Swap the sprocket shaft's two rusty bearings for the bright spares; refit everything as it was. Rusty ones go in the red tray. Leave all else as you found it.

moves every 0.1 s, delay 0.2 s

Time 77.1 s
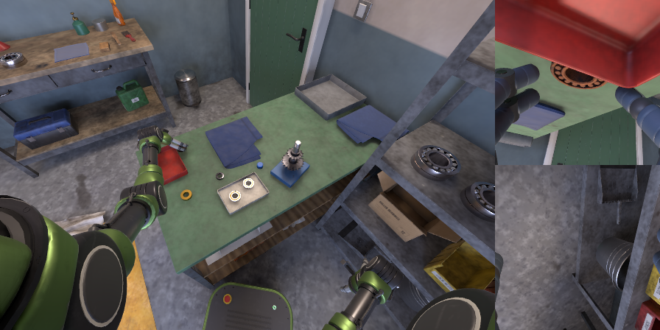C554 R608729278532591528569458558126t500425646i512574647m488574647e538653217 L412693425543582537424511564064t500542645i512460646m488460646e427631311

hold
hold
hold
L500506499
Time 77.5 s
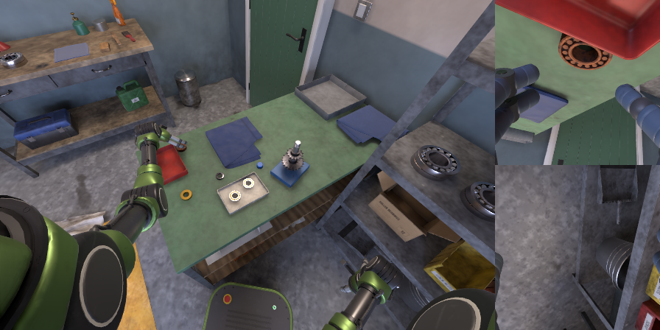C554 R608729278532591528569458558126t500425646i512574647m488574647e538653218 L412689425543582537424511564064t500542645i512460646m488460646e428632310

L500514499501500500500
L500520499
L500522499
L501519499
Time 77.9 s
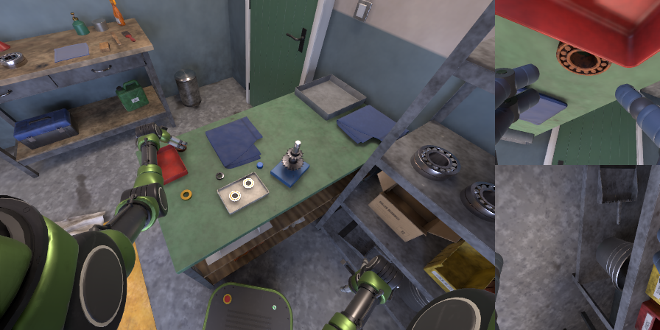C554 R608729278532591528569458558126t500425646i512574647m488574647e538653218 L412693425544582538424511564064t500542645i512460646m488460646e427631311

L501515499
hold
hold
L500500499
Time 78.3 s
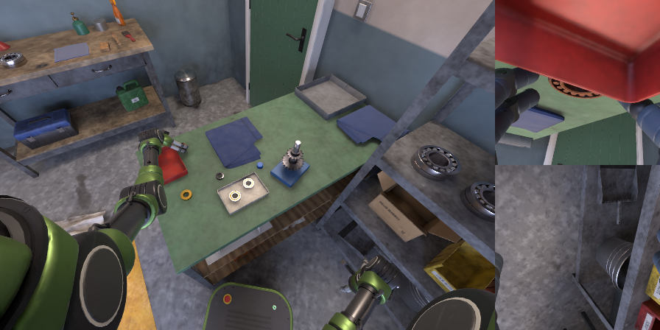C554 R608729278532591528569458558126t500425646i512574647m488574647e538653218 L412699425544582538424511564064t500542645i512460646m488460646e427630312

hold
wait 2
L501489498
L501479498
L501471498
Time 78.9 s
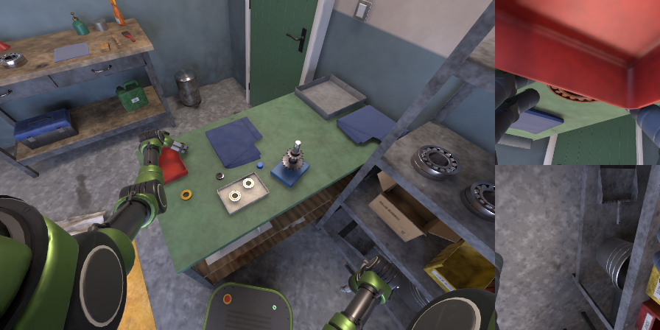C554 R608729278532591528569458558126t500425646i512574647m488574647e538653217 L412697425543582538424511564064t500542645i512460646m488460646e427630312

L501472498
L500479499
hold
hold
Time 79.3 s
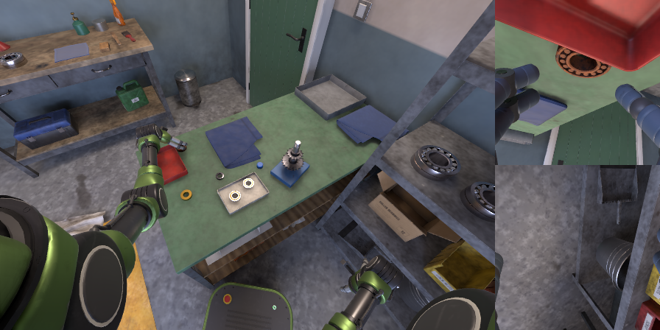C554 R608729278532591528569458558126t500425646i512574647m488574647e538653218 L412690425543582538424511564064t500542645i512460646m488460646e428632310

hold
hold
L501506499
L501514499
L501520500
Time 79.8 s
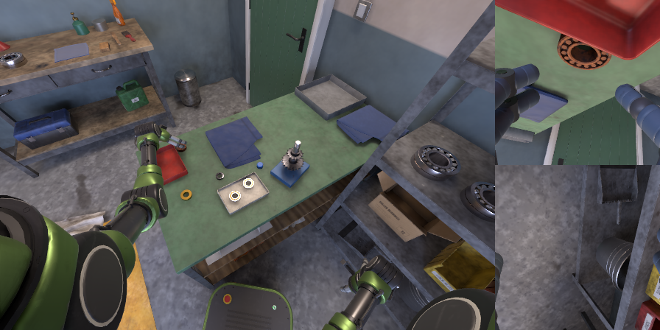C554 R608729278532591528569458558126t500425646i512574647m488574647e538653218 L412689425543582538424511564064t500542645i512460646m488460646e428632310

L501521500500500501500
L501519500
L501515498
L500509498500500500500
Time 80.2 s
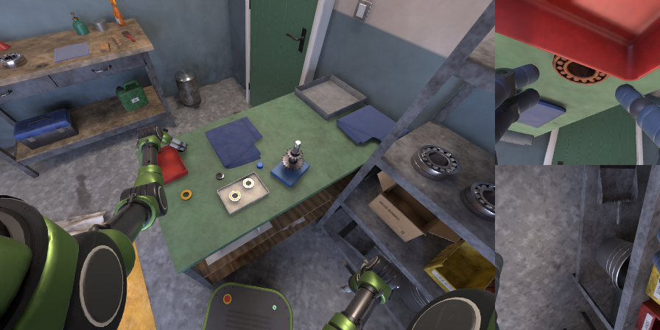C554 R608729278532591528569458558126t500425646i512574647m488574647e538653218 L412696425543582538424511564064t500542645i512460646m488460646e427630312

hold
L500500499
hold
hold
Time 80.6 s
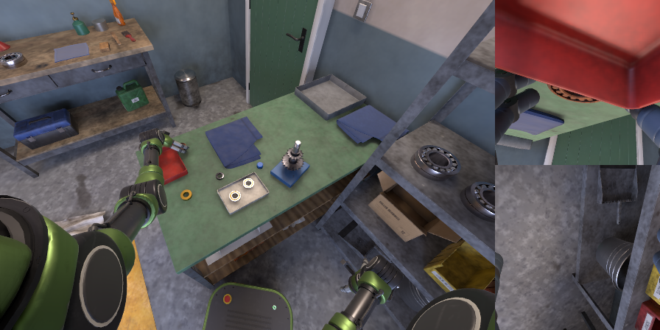C554 R608729278532591528569458558126t500425646i512574647m488574647e538653218 L412699425543582538424511564064t500542645i512460646m488460646e427629312

L501489499
L501479499
L500471499
L500471498
L500479499
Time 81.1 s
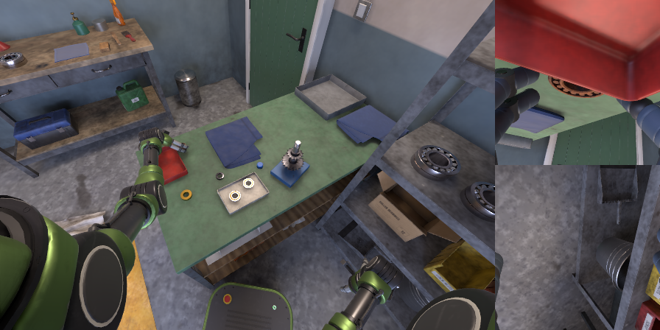C554 R608729278532591528569458558126t500425646i512574647m488574647e538653217 L412694425543582538424510564064t500542645i512460646m488460646e427631311

hold
hold
hold
L501498499
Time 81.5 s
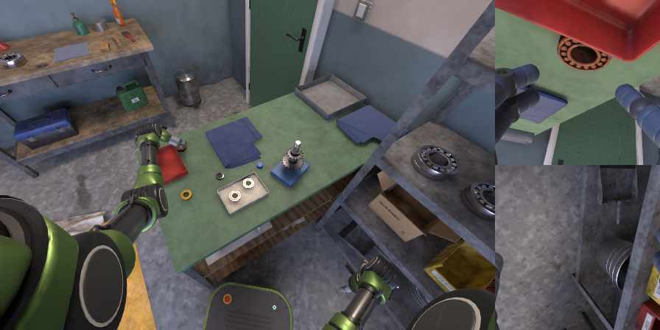C554 R608729278532591528569458558126t500425646i512574647m488574647e538653218 L412689425543582538424511564064t500542645i512460646m488460646e428631310

hold
hold
L500506498
L500514498
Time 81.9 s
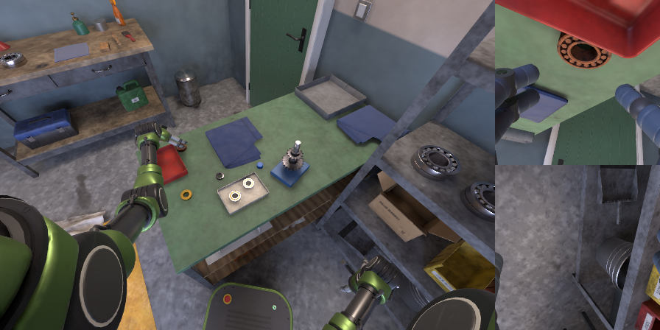C554 R608729278532591528569458558126t500425646i512574647m488574647e538653218 L412689425543582538424511564064t500542645i512460646m488460646e428632310

L500521498
L500522499
L500519499
L501514498
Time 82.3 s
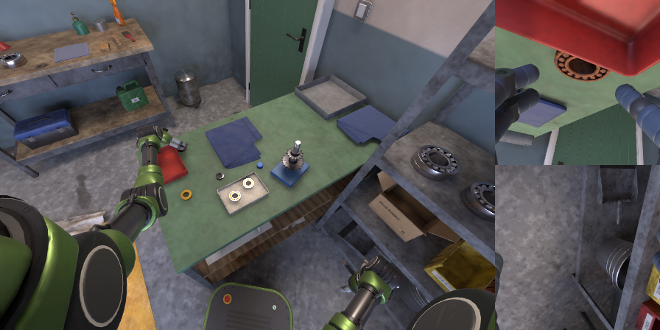C554 R608729278532591528569458558126t500425646i512574647m488574647e538653218 L412696425543582538424511564064t500542645i512460646m488460646e427631311

L501508498
hold
hold
hold
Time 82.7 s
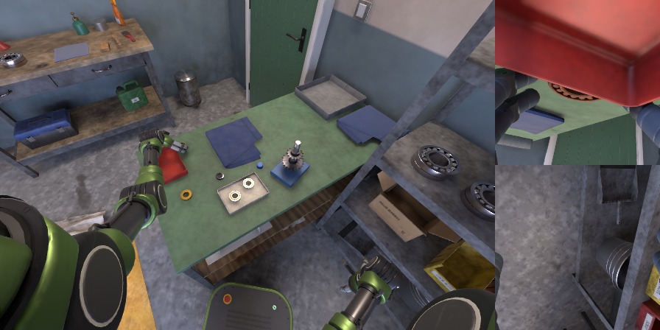C554 R608729278532591528569458558126t500425646i512574647m488574647e538653218 L412699424543582538424511564064t500542645i512460646m488460646e427630312

L500499499
hold
L500494499
L500484499
L500475499
L501471499
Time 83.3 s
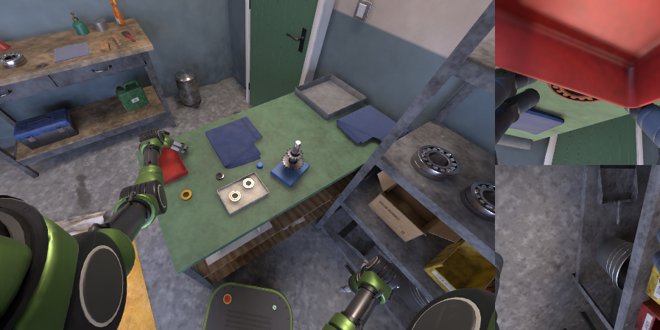C554 R608729278532591528569458558126t500425646i512574647m488574647e538653217 L412697425543582538424511564064t500542645i512460646m488460646e427630312

L501475499
L501484499
hold
hold
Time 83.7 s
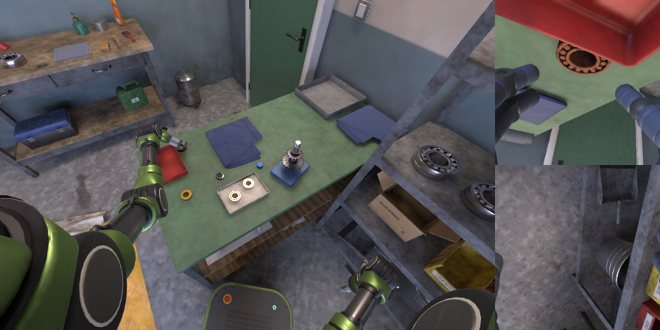C554 R608729278532591528569458558126t500425646i512574647m488574647e538653218 L412690425543582538424510564064t500542645i512460646m488460646e428632310

hold
L500506499
L500514499
L500520499
L500521499
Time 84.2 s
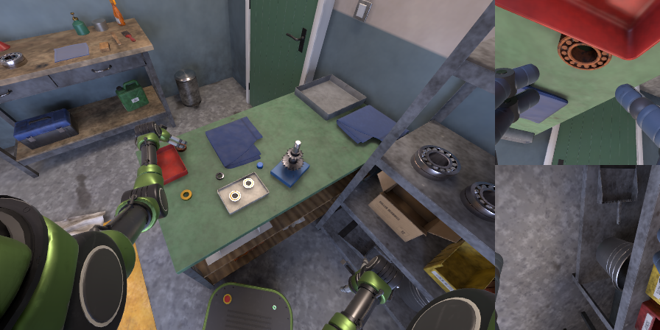C554 R608729278532591528569458558126t500425646i512574647m488574647e538653218 L412690424543582538424511564064t500542645i512460646m488460646e428631310

L500518499
L501514498
L501509498
hold
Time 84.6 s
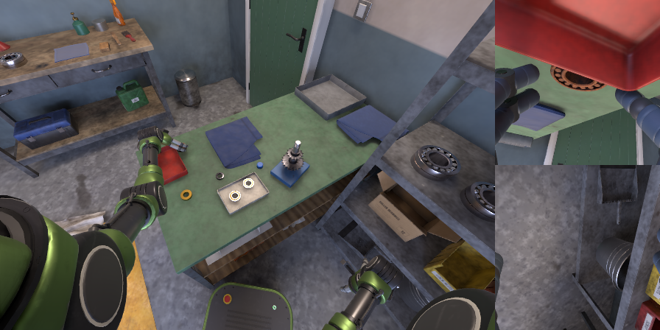C554 R608729278532591528569458558126t500425646i512574647m488574647e538653217 L412698424543582538424511564064t500542645i512460646m488460646e427630312

hold
hold
L500489499
L500479499
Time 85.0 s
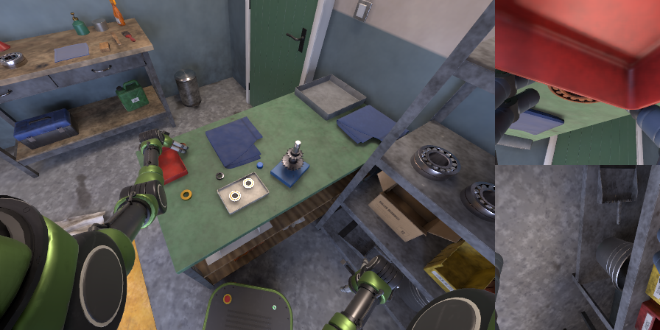C554 R608729278532591528569458558126t500425646i512574647m488574647e538653218 L412699424543582538424511564064t500542645i512460646m488460646e427630312

L500471499
L501471499
L501479499
L501488499
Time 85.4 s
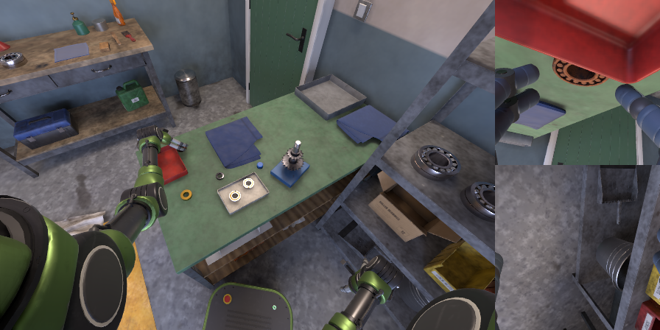C554 R608729278532591528569458558126t500425646i512574647m488574647e538653218 L412691424543582538424510564064t500542645i512460646m488460646e428632310

hold
hold
hold
L501506499
L501514500
